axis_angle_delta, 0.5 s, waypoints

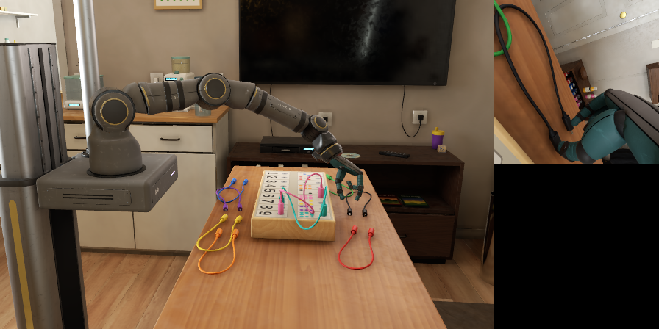R 676 123 43, -3 -42 -91, 100 -7 0, 16, tips 13 19 104, 13 59 105, 6 36 62. Base. Camera 508 -1112 465, -9 96 -26, 100 10 0

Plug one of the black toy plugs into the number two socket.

position: -0.2 -1.5 -3.1; rotation: -0.36 0.07 -0.93 8.1; gripper: 1.7; thumb: 0.1 0.0 0.0; index: -0.1 0.1 -0.1; middle: 0.0 0.0 -0.1
